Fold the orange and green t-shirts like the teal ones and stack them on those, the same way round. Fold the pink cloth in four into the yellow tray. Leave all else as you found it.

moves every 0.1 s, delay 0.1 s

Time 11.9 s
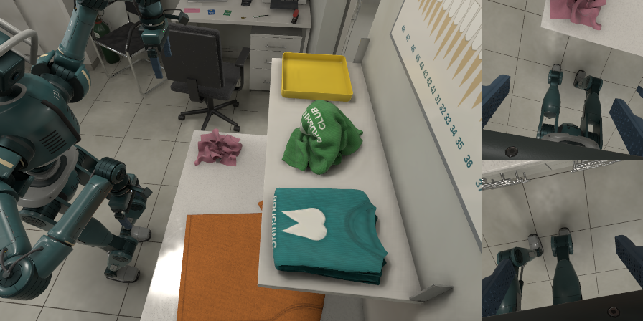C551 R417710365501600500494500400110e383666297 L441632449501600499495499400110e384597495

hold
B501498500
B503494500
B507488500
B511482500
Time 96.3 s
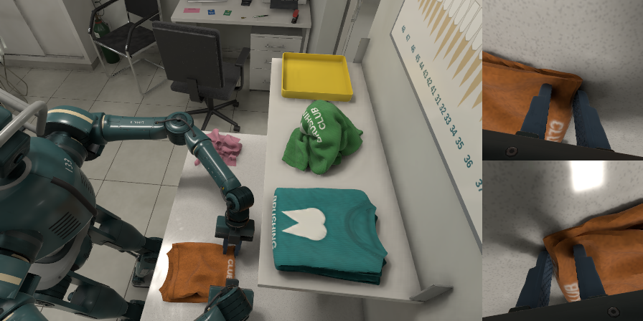C551 R494723306490593535401487506025e435676247 L495722332487593466599512494025e455662410

R497503499500500500493 L498505501501500500493
R497504499 L498505501
R497504499500500500495 L498505501500500500494
R497504500 L497505501
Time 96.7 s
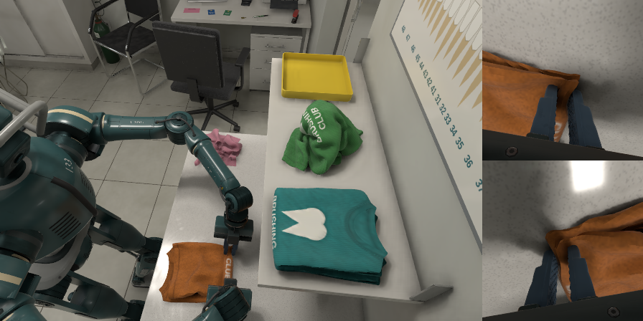C551 R493723306491593535401488505014e435676246 L494722332486593466599513494014e455662410

R497504499499500500495 L497505501501500500500
R497504499 L497505501
R497504499 L496505501
hold
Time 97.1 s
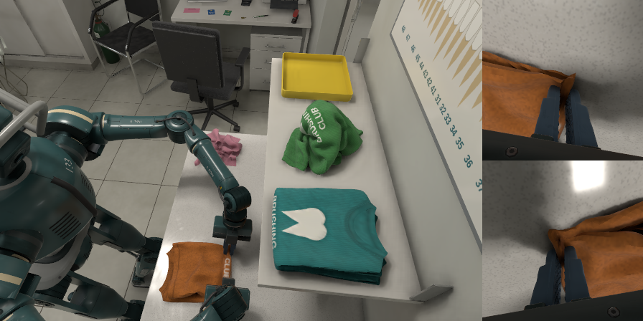C551 R492723306491593535401488505007e434676245 L493722333487593466599512494009e455661411

hold
hold
R498496499499500500500 L498496501500500499500
R496487499499500498500 L496488501500500497500
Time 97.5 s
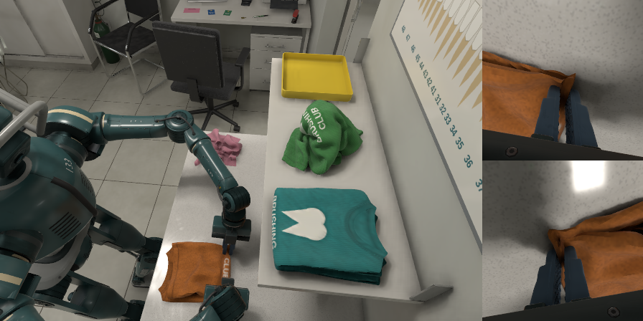C551 R492723306491593535401488505007e434677245 L492722333487593466599512495009e455661411

R495479499500500496500 L495479501500500496500
R493473499500500496500 L494473501500500496500
R492470499499500495500 L493470501500500495500
R490469500499500494500 L491469501500500494500
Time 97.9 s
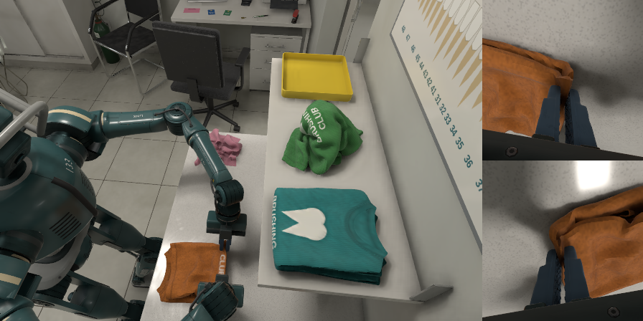C551 R490714306496594535400494505006e432674242 L490713333492594466600506494008e455656415

R486469501500500494500 L486468501500500493500
R483467501500500493500 L483467502500500493500
R481466501499500493500 L482465502499500493500e493474514
R481464501499500493500 L482464501499500493500
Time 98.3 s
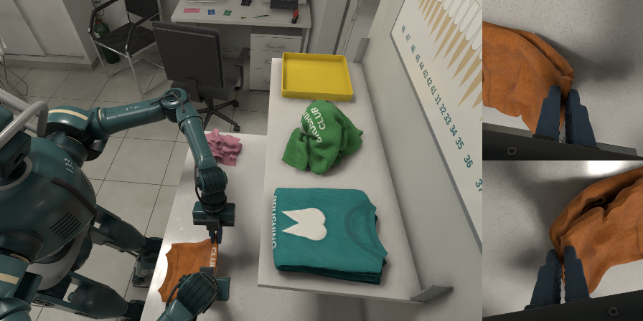C551 R485702306504594534400502506006e429669237 L485701333500594466600498495008e453648421

R484463501499500492500 L484463501500500492500
R489461500499500491500 L488461501500500491500
R494459500499500488500 L494458501499500488500
R497458500499500485500 L498457500499500486500
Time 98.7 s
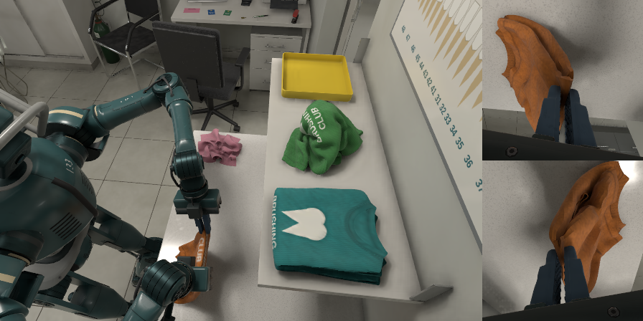C551 R478684306517593533401516506006e426663233 L478683334514593465598483495008e450637425

R499457500499500484500 L499456500499500484500
R500456499499500484500e496480497 L500455500499500484500
R501456500499500484500e496480497 L501455500499500484500
R502457500499500484500 L502457500499500484500
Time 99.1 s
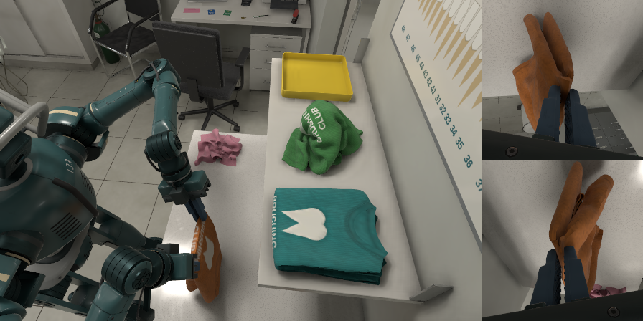C551 R477666306538587532408538505006e424656231 L478665334534587464592462495007e445627427

R504459500499500484500 L504459500499500484500
R506461499499500484500 L506461500499500484500e487480501
R509463499499500484500 L509462499499500484500
R511465499498500484500 L511464499499500484500
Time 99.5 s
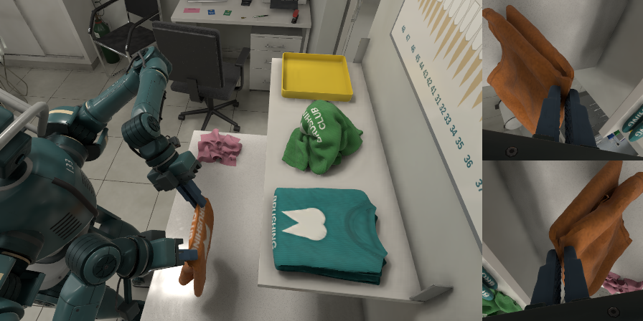C551 R479650306555578531417556505006e424649231 L479650334551578463583444496007e440618428

R513467499499500485500 L513467499499500485500
R513470499499500486500 L513470499499500487500
R512474499499500488500 L512474499500500488500
R511478499499500490500 L511478500500500490500
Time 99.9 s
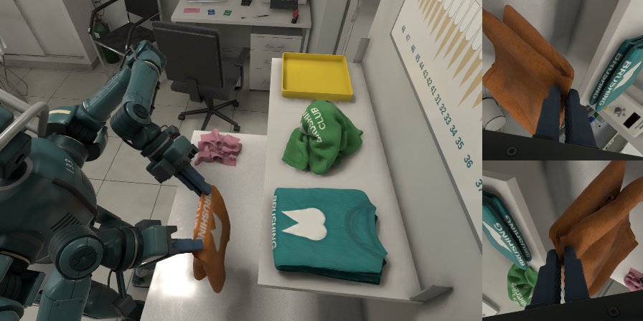C551 R483637306570565530431572504006e424646232 L484636333566565462569428496007e437614428

R507487500500500494500 L507487500500500494500
hold
R500500500 L500499500
hold
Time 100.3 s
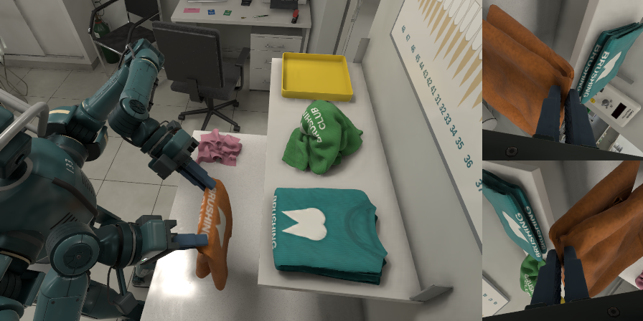C551 R486631306576558530438578504006e425644232 L487630333572558462562422496007e436612427

hold
hold
hold
hold
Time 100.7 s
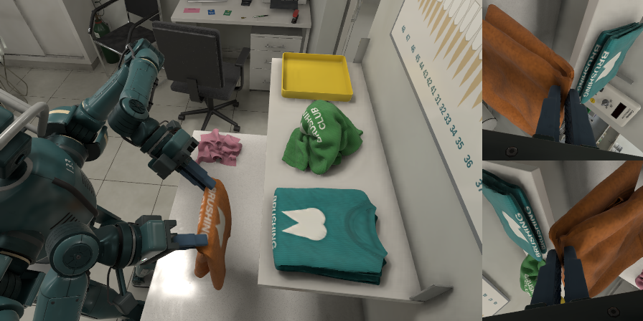C551 R486631306575558530438578504006e424644232 L487630333572558462562422496007e436612428

hold
hold
hold
hold
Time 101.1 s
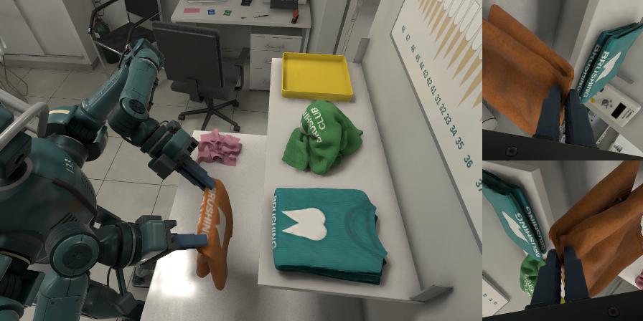C551 R486631306575558530438578504006e424644232 L487630333572558462562422496007e436612428

hold
hold
hold
hold
